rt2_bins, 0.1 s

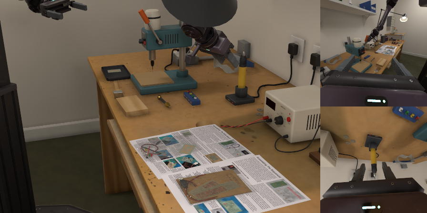R 406 -546 157, 67 -26 -70, 36 93 -1, 50. L 396 75 273, -17 -98 -7, -98 18 -11, 110. Camera -875 -1014 580, 80 45 -39, 48 -87 -2

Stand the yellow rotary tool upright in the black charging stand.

1 128 128 128 128 128 128 139 128 128 128 128 128 128 0
